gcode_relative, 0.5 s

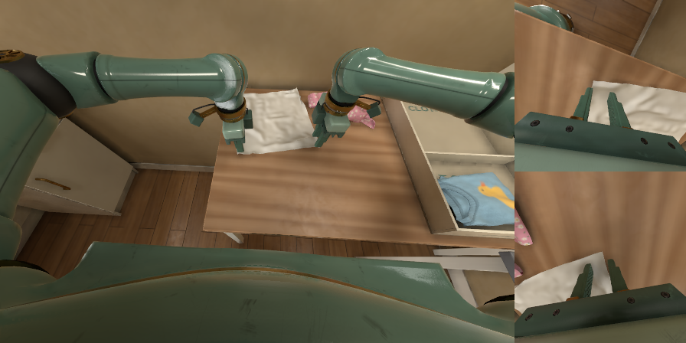R 501 -162 36, -1 5 -100, -100 -8 1, 28. L 467 72 39, 0 -6 -100, 99 12 0, 28. Base. Head 3 64. Camera 168 4 459, 44 3 -90, 6 -100 0

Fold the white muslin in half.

T1 G91 G1 X-0.3 Y-2.4 Z-18.8 A-3.2 B-0.1 C2.0 S28.0
T2 G91 G1 X-6.5 Y-3.9 Z-20.0 A3.1 B0.0 C1.3 S28.5
